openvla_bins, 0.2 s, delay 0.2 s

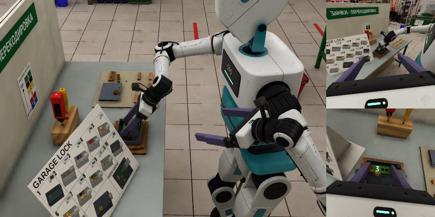R -157 74 1545, -60 64 48, 2 -59 81, 77. L 156 48 1156, -64 -6 77, 67 -54 52, 128. Base. Camera 1043, 0 -81 -59

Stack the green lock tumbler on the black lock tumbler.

129 131 130 128 128 128 133 128 128 128 128 128 128 255 128 128 128
